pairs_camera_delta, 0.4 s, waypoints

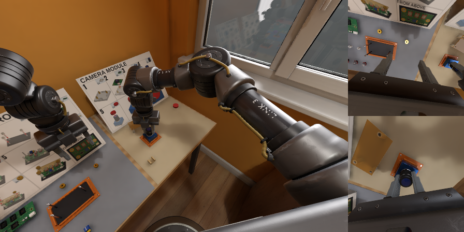R -120 73 669, 0 69 72, 100 4 -3, 29. L -325 111 472, 0 69 72, 68 -53 51, 70. Base. Camera 592, 0 -69 -73

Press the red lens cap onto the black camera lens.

R: position x=+1 y=+0 z=+0 rotation rx=+0.0 ry=+35.4 rz=+37.2 grip=-5 | L: position x=+0 y=+0 z=+0 | base forward=+0 left=+0 turn_left=+0.0
